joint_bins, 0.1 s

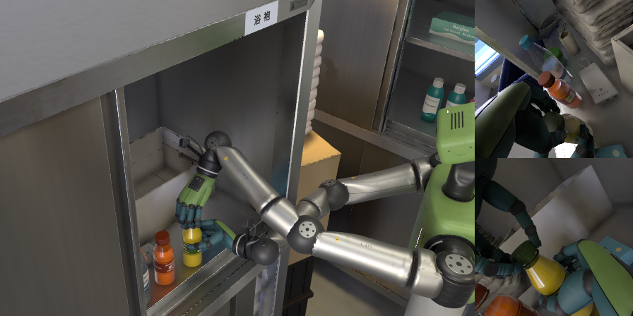R joints 74 -17 -82 54 -9 -83 169, 719 186 1124, 88 41 -24, 42 -91 0, 44, tips 15 15 124, 21 73 125, 4 75 125, -13 76 122, -28 71 109. L joints 94 3 -60 37 28 -115 87, 721 182 1194, 0 0 -100, -30 -95 0, 27, tips 16 -27 124, 21 -66 126, 4 -70 126, -12 -63 122, -28 -65 109. Camera 312 1168 2151, 22 -79 -58, -95 -30 3

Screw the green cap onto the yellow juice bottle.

128 128 128 128 128 128 128 77 128 128 128 128 128 128 128 128 128 128 128 128 128 128 128 124 137 129 146 130 130 118 30 129 126 127 128 130 128 129 129 127 128 128 128 128 128 128
